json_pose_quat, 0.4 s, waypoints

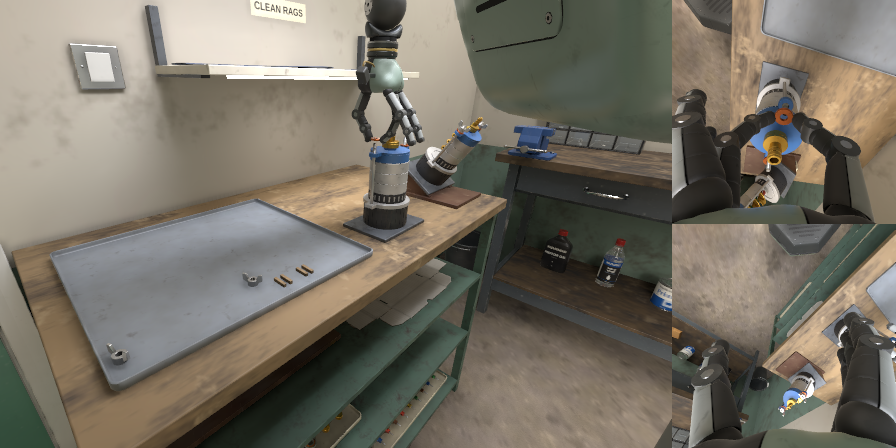R 449 -185 362, 0 0 -100, 0 100 0, 126, tips 0 -75 145, 23 74 147, 0 74 147, -23 74 147. L 577 119 230, 0 1 -100, 57 82 0, 18, tips 0 18 144, 23 -88 140, 0 -17 146, -23 -88 140. Base. Camera -153 219 343, 92 -2 -40, -2 -100 2
{"right": {"position": [0.449, -0.185, 0.362], "rotation": [0.001, 0.000, -1.000, -0.001], "gripper": 0.126, "thumb": [0.000, -0.075, 0.145], "index": [0.023, 0.074, 0.147], "middle": [0.000, 0.074, 0.147], "ring": [-0.023, 0.074, 0.147]}, "left": {"position": [0.577, 0.119, 0.230], "rotation": [0.003, -0.299, -0.954, -0.002], "gripper": 0.018, "thumb": [0.000, 0.018, 0.144], "index": [0.023, -0.088, 0.140], "middle": [0.000, -0.017, 0.146], "ring": [-0.023, -0.088, 0.140]}, "base": [0.000, 0.000, 0.000]}

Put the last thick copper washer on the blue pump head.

{"right": {"position": [0.449, -0.184, 0.362], "rotation": [0.000, 0.000, -1.000, -0.001]}, "left": {"position": [0.578, 0.120, 0.223], "gripper": 0.002, "thumb": [0.000, 0.016, 0.143], "index": [0.023, -0.091, 0.138], "middle": [0.000, -0.013, 0.145], "ring": [-0.023, -0.090, 0.138]}}
